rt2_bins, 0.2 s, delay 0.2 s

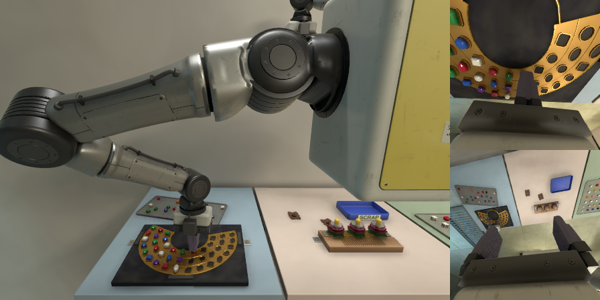R 525 46 569, 0 0 -100, 0 -100 0, 94. L 216 388 47, 0 0 -100, -12 -99 0, 0. Camera -340 317 456, 97 -2 -25, -2 -100 1

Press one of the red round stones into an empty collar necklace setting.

0 128 128 128 128 128 128 0 128 128 121 128 128 128 255
